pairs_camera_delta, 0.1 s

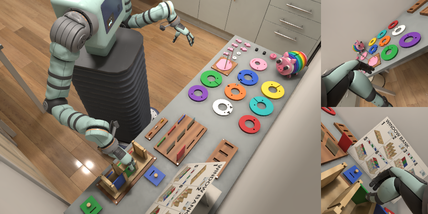R -128 226 937, 3 59 80, 79 48 -39, 16, tips 12 25 105, 18 53 105, 4 54 106. L 122 -355 1318, 3 57 82, -96 -21 18, 81, tips 13 10 103, 18 -89 104, 3 -90 105. Base. Camera 1023, -3 -57 -82

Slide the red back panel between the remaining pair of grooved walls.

R: position x=+15 y=-21 z=-22 rotation rx=+0.1 ry=+0.0 rz=+0.0 grip=+1 thumb thumb_x=+0 thumb_y=+0 thumb_z=+0 index index_x=+0 index_y=+0 index_z=+0 middle middle_x=+0 middle_y=+0 middle_z=-1 | L: position x=+0 y=+0 z=+0 | base forward=+0 left=+0 turn_left=+0.0
